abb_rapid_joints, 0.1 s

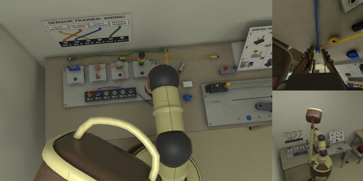R joints -22 32 54 87 -41 41 -18, 380 15 28, -21 -56 -80, 97 -21 -11, 30. Torso joints 386. Camera 77 146 1485, 25 8 -96, 30 -95 0
MoveAbsJ [-22.4,32.4,54.1,86.6,-41.1,41.2,-17.6], vmax, fine, tool0;
g_MoveTo 30.3;
Set_torso [386.3];

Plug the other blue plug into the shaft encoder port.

MoveAbsJ [-22.3,32.5,54.1,86.5,-41.2,41.3,-17.6], vmax, fine, tool0;
g_MoveTo 0.0;
